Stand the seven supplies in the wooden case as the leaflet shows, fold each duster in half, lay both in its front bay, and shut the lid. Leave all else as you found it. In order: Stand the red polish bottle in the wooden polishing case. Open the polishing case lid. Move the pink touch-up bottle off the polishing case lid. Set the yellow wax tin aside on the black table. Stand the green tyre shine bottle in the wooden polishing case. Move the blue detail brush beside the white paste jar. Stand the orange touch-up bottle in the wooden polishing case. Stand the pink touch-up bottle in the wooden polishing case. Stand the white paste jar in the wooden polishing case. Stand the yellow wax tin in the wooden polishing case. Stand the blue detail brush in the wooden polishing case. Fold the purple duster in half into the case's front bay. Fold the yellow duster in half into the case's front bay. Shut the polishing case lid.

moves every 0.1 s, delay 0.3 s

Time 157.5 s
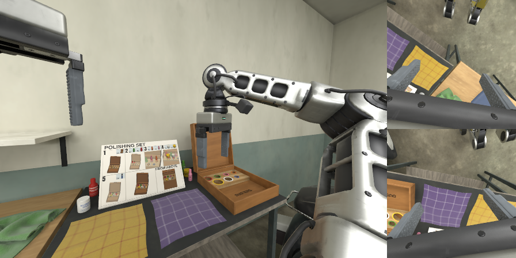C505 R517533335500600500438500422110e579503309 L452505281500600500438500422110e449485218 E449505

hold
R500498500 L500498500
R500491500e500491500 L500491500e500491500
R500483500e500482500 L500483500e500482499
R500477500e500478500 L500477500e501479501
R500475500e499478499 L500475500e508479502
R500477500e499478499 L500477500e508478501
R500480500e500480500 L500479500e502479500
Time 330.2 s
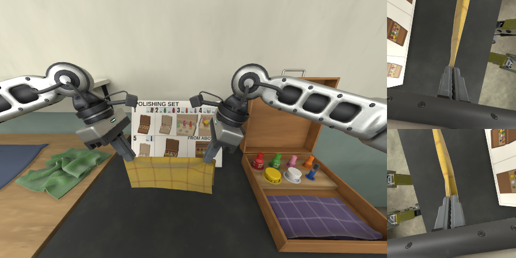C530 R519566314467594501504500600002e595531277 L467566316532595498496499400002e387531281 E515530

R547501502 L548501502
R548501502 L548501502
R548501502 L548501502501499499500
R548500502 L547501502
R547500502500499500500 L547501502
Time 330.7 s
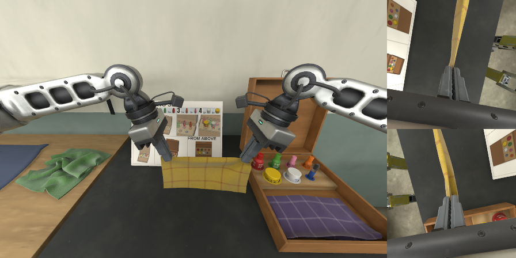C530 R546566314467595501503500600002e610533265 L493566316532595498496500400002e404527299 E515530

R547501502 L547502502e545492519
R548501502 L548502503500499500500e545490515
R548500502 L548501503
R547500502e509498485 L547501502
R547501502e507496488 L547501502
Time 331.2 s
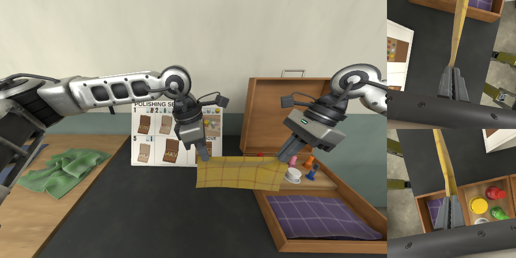C530 R572566315467594501502500600002e619535254 L520566317532595499497500400002e428522311 E515530

R547501502 L547501503
R548501502 L547502503
R548500502500499499500 L548502503
R548500501 L548501503
R547501502 L547501503501499500500
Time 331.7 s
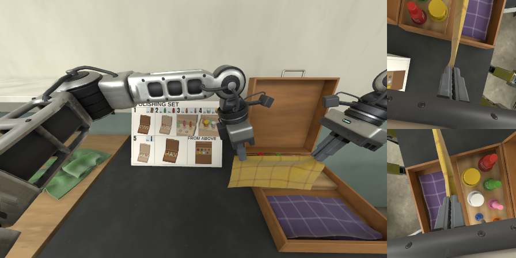C530 R595567316467594501502500600002e623535247 L543566317532595499498499400002e453521314 E515530

R546501502 L546501502
R540500502 L540502503
R532500501 L531501503
R517500501 L517501502
R505500500 L505500502
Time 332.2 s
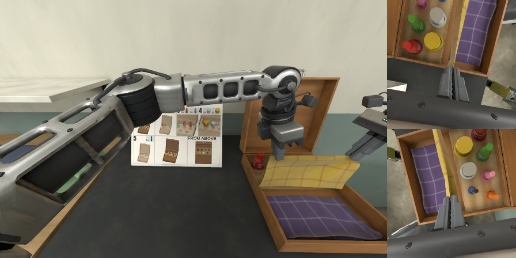C530 R622567317466594500501500600002e622533249 L570567317532595499498500400002e479522307 E515530

R500500500 L499500503
hold
hold
hold
hold
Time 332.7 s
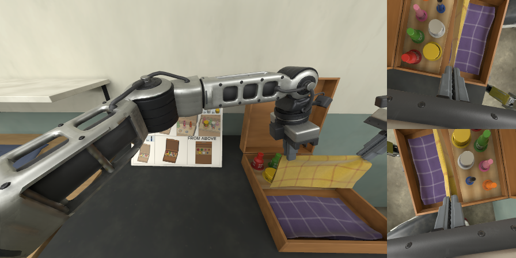C530 R625567317467595500501500600002e621533251 L573567318533595500498500400002e484522305 E515530

L500500502
hold
hold
hold
hold
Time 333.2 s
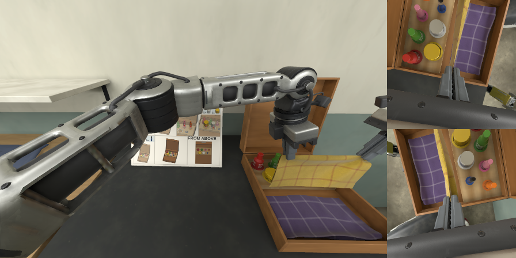C530 R625567317467594500501500600002e621533251 L573567318532595500498500400002e484523305 E515530

hold
L499500500
hold
hold
L500500500
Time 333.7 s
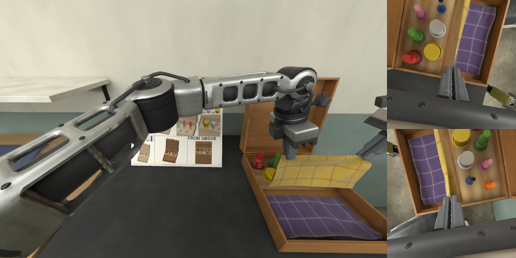C530 R625567317467594500501500600002e621533251 L572567318532595500498500400002e484523305 E515530

hold
hold
hold
R500513502 L500513502
R501526504 L500526503
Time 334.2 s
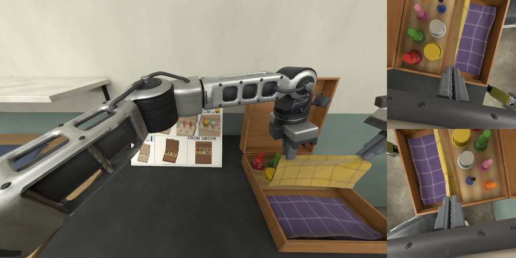C530 R625567317467594500501500600002e621533251 L572567318532595500498500400002e484523305 E515530

R501533502 L500533502
R500532497 L499532498
R500527487 L499527487
R500522479 L499522478
R500519475 L499520474
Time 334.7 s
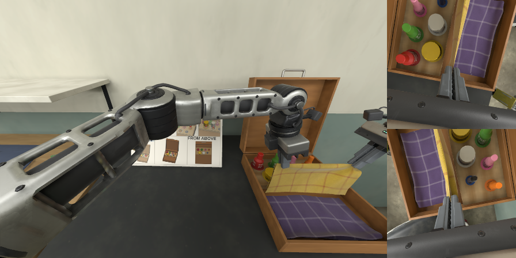C530 R625580318467594500501501600002e622538249 L572580319532595500498500400002e483529307 E515530

R500519474 L499520475
R501521475 L500521476
R501522477 L500522477499500500500
R500523477 L500523478
R500524478 L499524478
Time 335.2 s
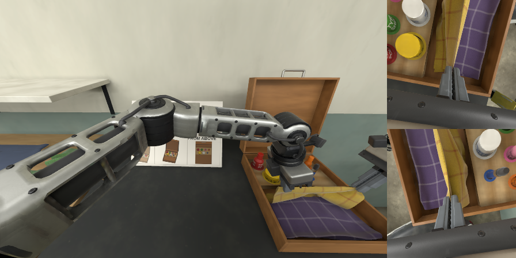C530 R625592305467595500501500600002e628543234 L572592306532595500499500400002e483533308 E515530

R500523478 L499523478
R500522479 L500522479
R500520481 L500520481
R501517484 L499517483
R500510491 L499510490
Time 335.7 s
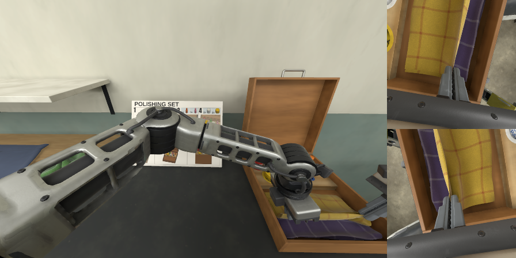C530 R624605293467595500501500600002e631546222 L572605294533595499499500400002e485538307 E515530

R500503497 L500503497
hold
hold
hold
hold
R500501500500500500514 L499500500500500500514
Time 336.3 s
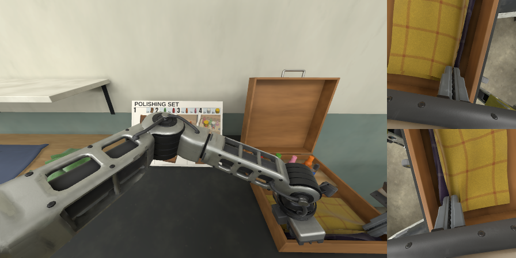C530 R625609288467594500501500600002e631546218 L572609289533595499498500400002e486540306 E515530

hold
R500500500
hold
hold
hold
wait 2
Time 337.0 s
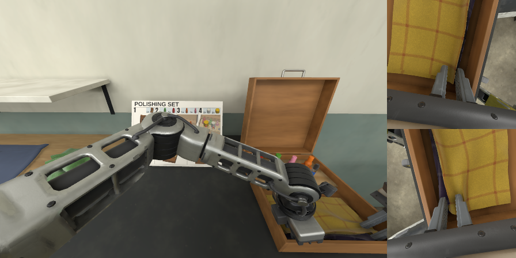C530 R625609288467594500501500600016e631546218 L572609289533595499498500400016e486540306 E515530

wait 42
R503493500 L498494500
R507480500 L495483500
R510466503501500500500 L490472501
R510456508503500499500 L484464501e483474507
R504455517506500499500e500489506 L477462503e477473508
R496459529511500499500 L470466505
R490462538515500499500 L465471507
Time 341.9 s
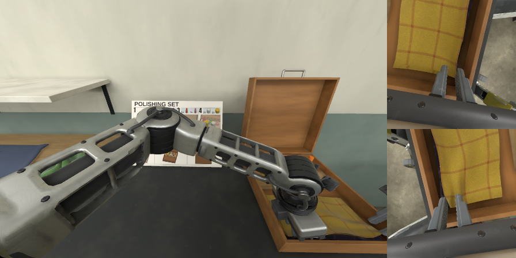C530 R628599289467594501501499600016e631543218 L569600289533594499499500400016e481532308 E515530

R487464541516500499500 L462475509
R486465542517501499500 L461476509
R486464542517501499500 L461477509
R486464541516501499500 L465480507
R487464541516501499500 L472484506
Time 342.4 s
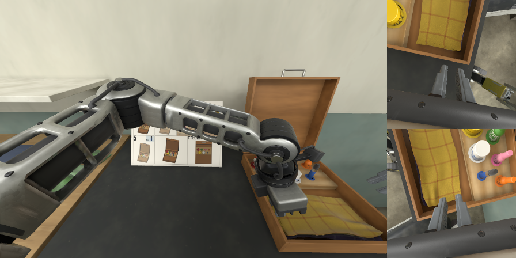C530 R624576307469592524501475597016e631539225 L551583293533594500499500400016e461522313 E515530

R487464541517501499500 L482490504
R487463541517500499500 L493496502
R487463541517500499500
R487463540516501499500e492491521
R487463540516501499500e492491520 Le500499500
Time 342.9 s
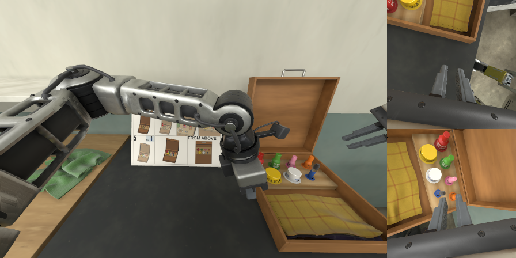C530 R616554333472579554502444583016e628537235 L536574296533594499498500400016e448519313 E515530

R487462540517501499500
R487463540517501499500
R487463539517501499500
R487462539517500499500 L499500500
R487462539516500499500
